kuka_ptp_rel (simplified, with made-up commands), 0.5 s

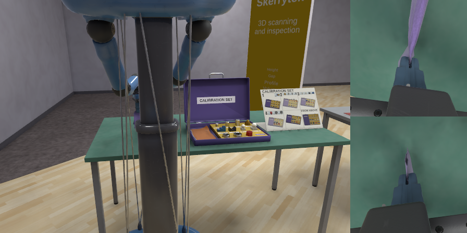R joints -12 40 50 0 -90 86, 647 -94 140, 0 0 -100, -96 -28 0, 2. L joints -14 30 68 0 -97 -60, 598 85 141, 1 0 -100, -96 -28 -1, 2. Torso joints 790. Base. Camera -1087 59 594, 95 -13 -29, -14 -99 -1

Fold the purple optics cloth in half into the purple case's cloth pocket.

R: PTP_REL {A1 -1.16, A2 -2.35, A3 3.96, A4 -0.03, A5 -1.66, A6 -9.21}
R: GRIP(2.5)
L: PTP_REL {A1 -1.80, A2 -7.23, A3 11.56, A4 -0.01, A5 -4.41, A6 12.33}
L: GRIP(3.9)
